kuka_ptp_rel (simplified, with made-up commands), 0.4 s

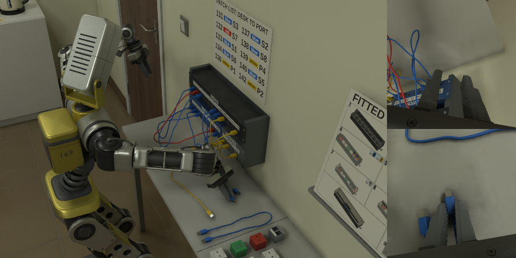R joints 86 32 -119 92 -123 82 153, 495 -259 19, 26 -51 -82, -96 -22 -17, 12. L joints 104 84 -81 106 107 -88 -20, 413 360 304, 29 -30 -91, 72 69 0, 28. Torso joints 375. Base. Camera -209 -1341 1245, 37 73 -57, 89 -45 0

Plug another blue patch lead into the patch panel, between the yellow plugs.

R: PTP_REL {A1 1.25, A2 2.68, A3 -1.30, A4 8.14, A5 -2.94, A6 1.11, A7 0.88}
R: GRIP(0.4)
